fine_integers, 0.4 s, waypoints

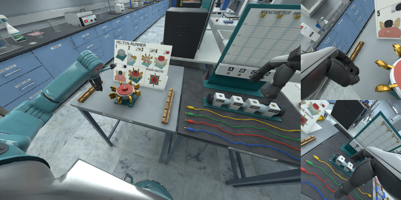R 497 -222 1148, 0 0 -100, 100 0 0, 96, tips 15 -12 123, 21 106 124, 4 106 125. L 471 465 977, 0 0 -100, -36 -93 0, 30, tips 15 -25 124, 21 -70 125, 4 -69 125. Base. Camera 141 27 1366, 64 23 -74, 34 -94 0
49672,-22199,114763,22222,22196,-11,9600,1505,-1201,12308,2121,10562,12425,405,10631,12533,47060,46502,97679,-30851,5692,-33,2985,1511,-2456,12400,2091,-6950,12534,404,-6931,12509,0,0,0

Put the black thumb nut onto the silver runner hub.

49661,-22209,114746,22226,22205,-1,9600,1500,-1198,12309,2123,10560,12426,403,10630,12534,49612,42038,99080,-31355,-1898,108,1543,1615,-3933,12030,2079,-6035,12323,437,-6400,12344,-3,16,0
